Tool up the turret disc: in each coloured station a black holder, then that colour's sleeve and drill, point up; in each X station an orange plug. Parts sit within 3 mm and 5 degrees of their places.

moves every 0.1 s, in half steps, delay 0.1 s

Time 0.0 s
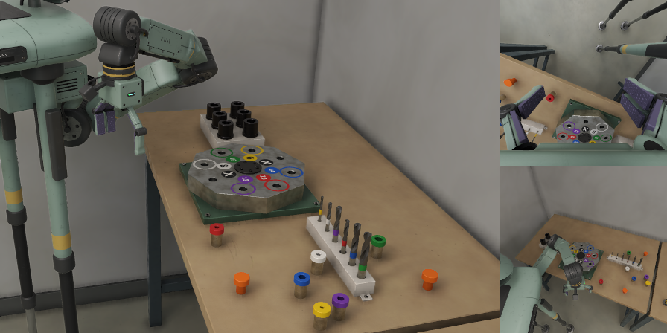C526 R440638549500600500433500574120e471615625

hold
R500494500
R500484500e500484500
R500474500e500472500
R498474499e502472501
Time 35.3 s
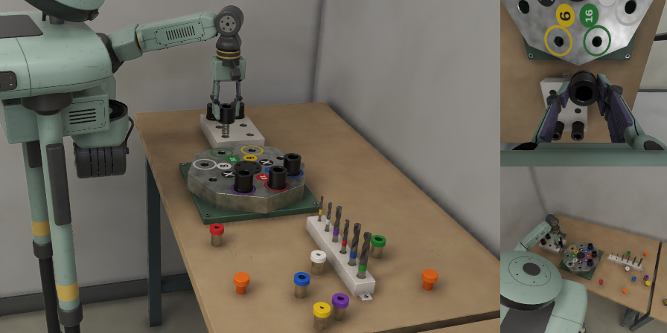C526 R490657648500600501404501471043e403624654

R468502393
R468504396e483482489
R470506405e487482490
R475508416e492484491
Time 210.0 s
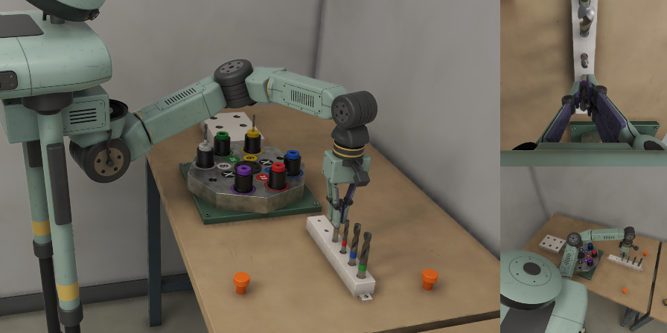C526 R557671543500600500404500470009e497623611

R500484500500500503500
R485484496501500496500
R497484500500500497500
R512484504499500504500
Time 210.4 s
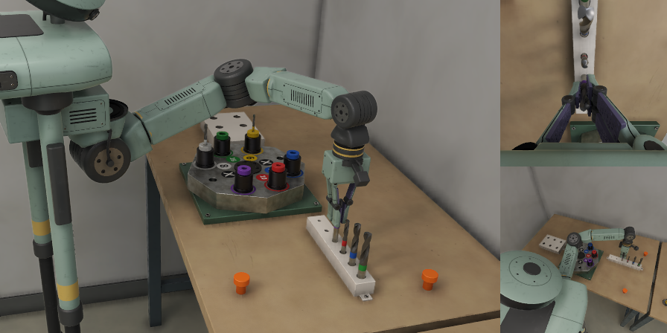C526 R557671543500600500404500470009e497622611

R500484500500500503500
R485484496501500496500
R496484499500500497500
R512484504499500504500
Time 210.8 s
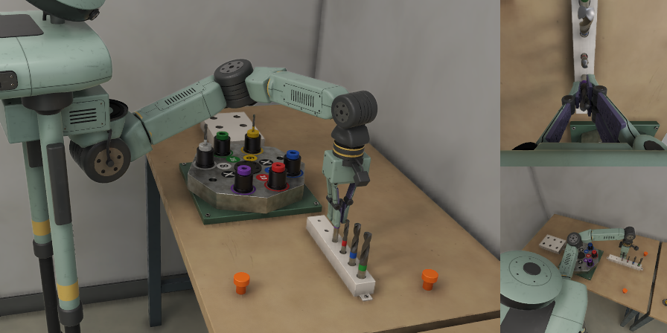C526 R557671543500600500404500470009e497622611

R500484500500500503500
R485484496501500496500
R496484499500500497500
R512486504
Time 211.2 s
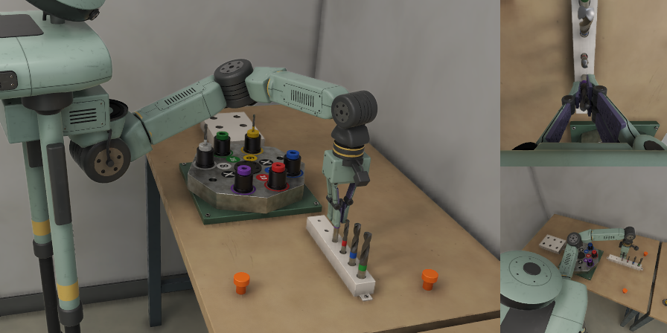C526 R556671543501600500404501470009e497622611

R500484500
R485484496500500497500
R497484500
R512486504499500504500
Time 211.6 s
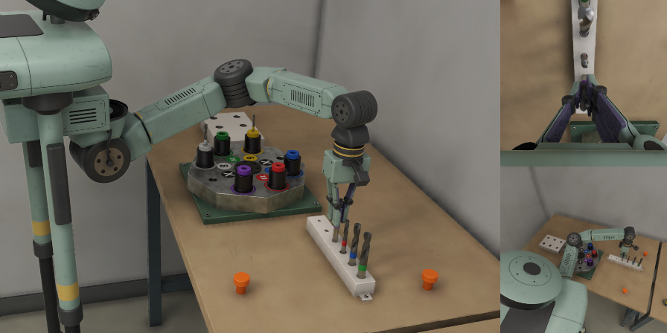C526 R556671543501600500404501471009e497622611

R500484500500500503500
R485484496501500496500
R496484499500500497500
R512486504
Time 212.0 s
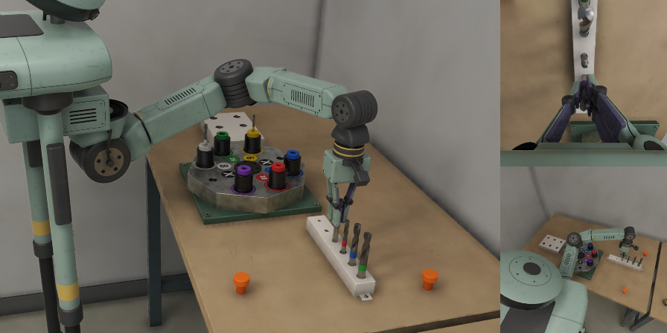C526 R557671543500600500404500471009e497622611

R500486500
R485486496501498496500
R497486500500500497500
R513486506499500504500
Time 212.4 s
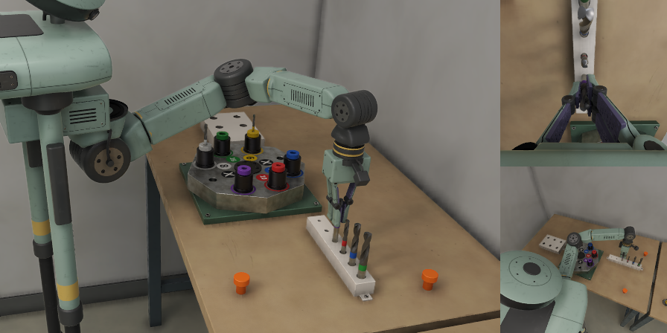C526 R557671543500600500404500470009e497622611

R509486505
R497486500500500497500
hold
R496486499
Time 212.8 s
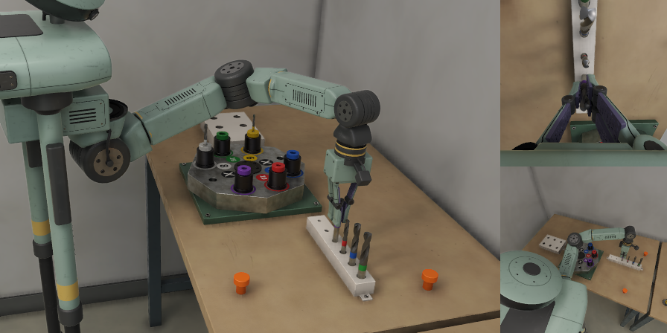C526 R557671543499600500404499471009e498623610

R497486500
hold
R497486500
R490484497500500497500
R485484496501500496500
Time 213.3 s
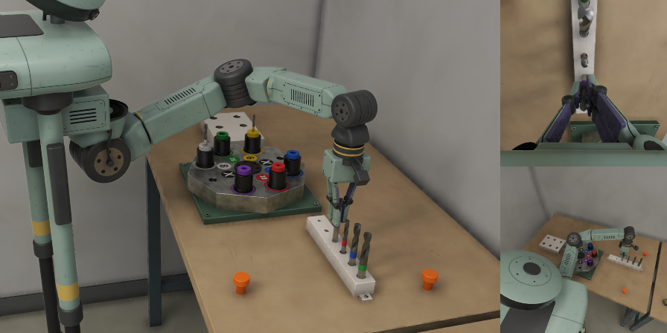C526 R557671543499600500404499471009e497622611

R500484500500500503500
R512484504498500509500
R500484500500500503500
R485484496501500493500
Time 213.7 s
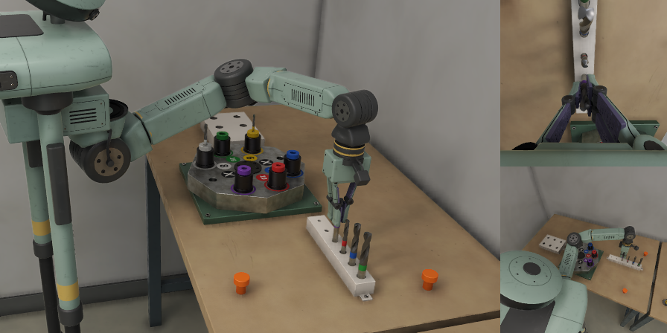C526 R557671543497600499404497471009e498623610

R496484499500500497500
R512484504498500506500
R500484500500500503500
R485484496502498494500
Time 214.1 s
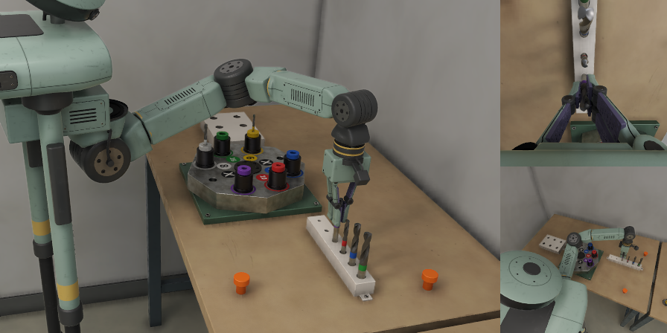C526 R557671543498600499404498471009e498623610

R496484499500500497500
R512484504498500506500
R500484500500500503500
R485484496501500493500
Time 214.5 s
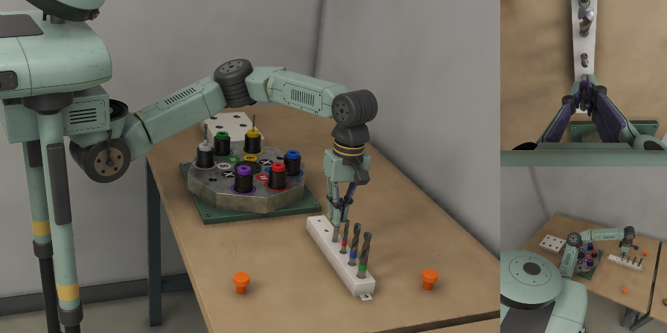C526 R557671543497600499404497471009e498623610

R496484499500500497500
R512484504498500506500
R500484500500500503500
R484484498501500493500
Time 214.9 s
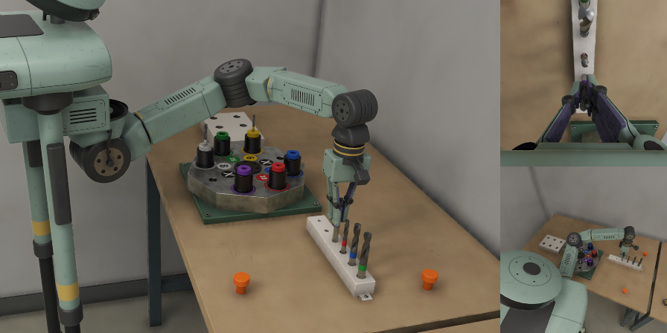C526 R557671543497600499404497471009e498623610

R496484499500500497500
R512484504498500506500
R500484500500500503500
R485484496501500493500
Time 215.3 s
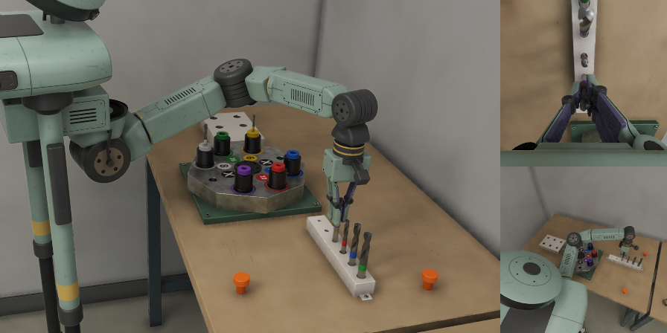C526 R557671543498600499404498471009e498623610

R496484499500500497500
R512484504498500506500
R500484500500500503500
R485484496502500494500
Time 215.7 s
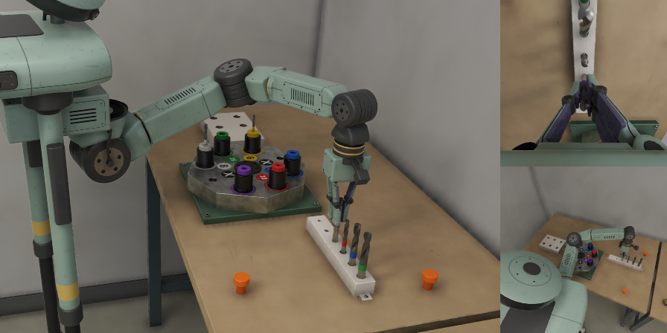C526 R557671543497600499404497471009e498623610

R496484499500500497500
R512484504498500506500
R500484500500500503500
R484484498501500493500
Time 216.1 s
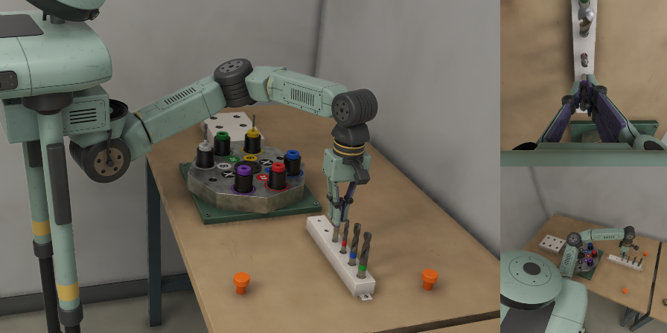C526 R557670543498600499404498471009e498623610

R496484499501500496500
R512484504498500506500
R502484501499500504500
R484484498501500493500
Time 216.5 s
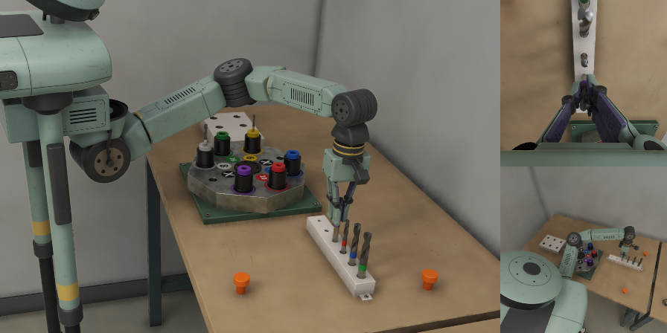C526 R557670543498600500404498471009e498623610

R496484499501500496500
R512484504498500506500
R502484501499500504500
R482484496501498493500
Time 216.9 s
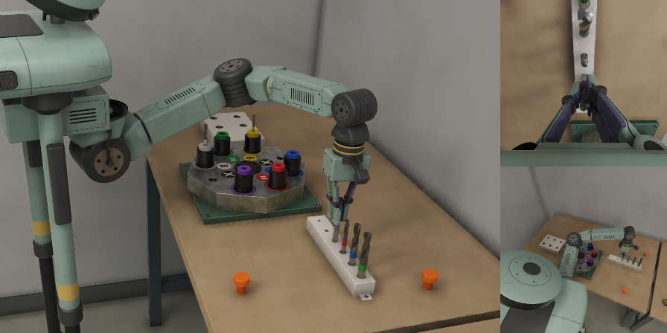C526 R557670543498600499404497471009e498623610

R496484499501500496500
R512484504499500507500
R502484501499500504500
R484484498501500493500
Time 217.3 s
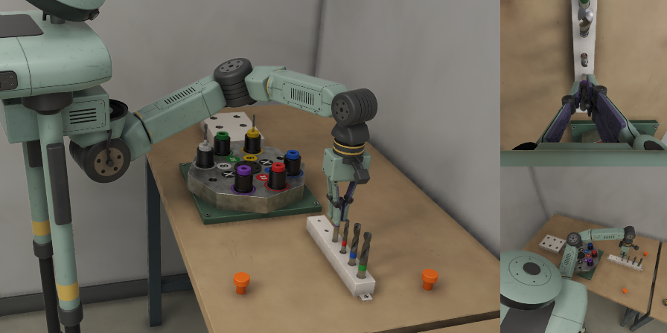C526 R557670543498600499404498471009e498623610

R496484499501500496500
R512484504498500506500
R500484500499500504500
R482484496501500493500e487476507
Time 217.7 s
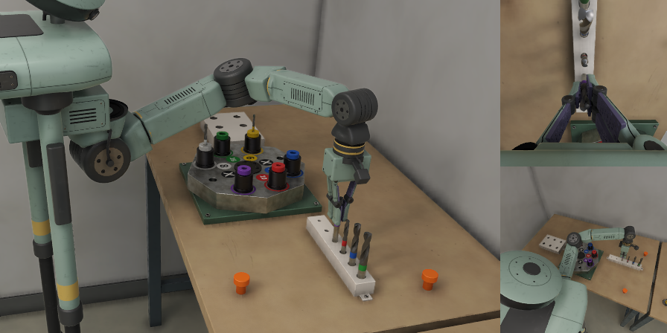C526 R557670543497600499404496471009e498623610

R496484499501500496500e492482501
R512484504498500506500
R502484501499500504500
R484484495501500493500
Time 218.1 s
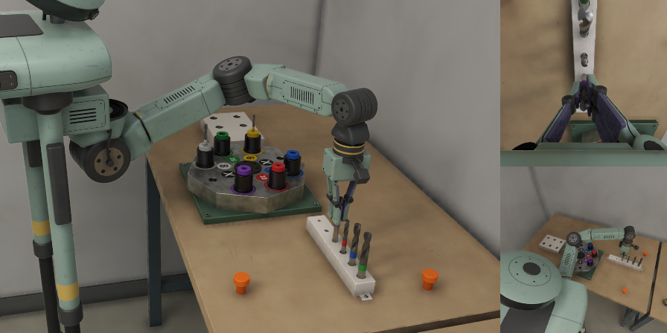C526 R557670543497600499404496471009e498621610

R496484499501500496500
R512486504499500507500
R502484501499500504500
R482484496501498493500
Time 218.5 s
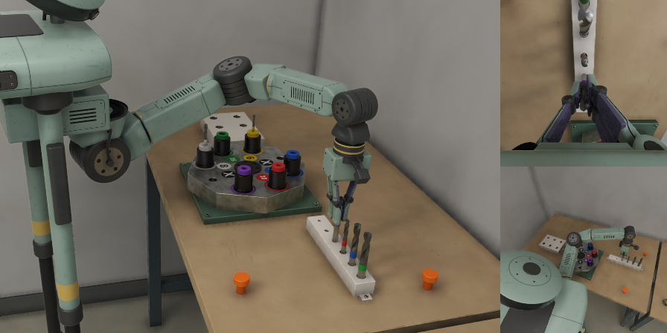C526 R557670543497600499404497471009e498621609

R494484501501500496500
R512486504498500506500
R502486501499500504500
R484486495502500494500
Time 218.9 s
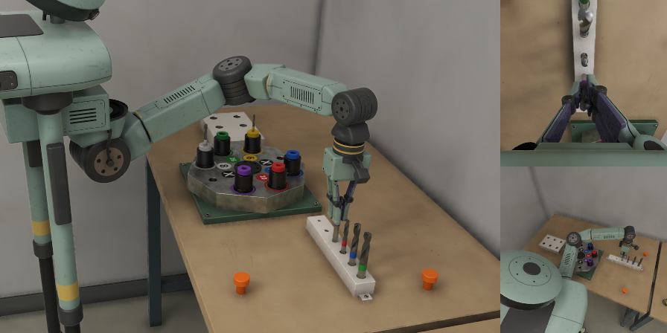C526 R557670543498600499404497471009e498621610

R494486498501500496500
R512486504498500506500
R509486505
R497486500500500497500
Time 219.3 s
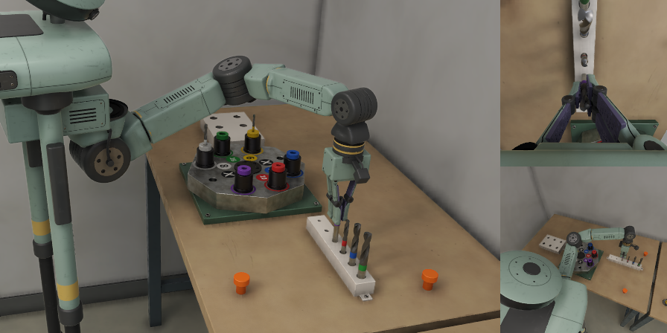C526 R557670543496600499404496471009e498622609

R493486499
hold
R497486500
hold
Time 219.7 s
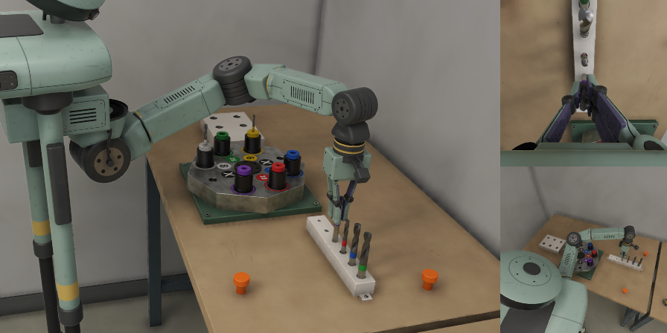C526 R557670543499600499404499471009e497621610

R496486499501500498500
R490484497502500494500
R487484497503500492500
R502484501499500504500
R515484504495500516500
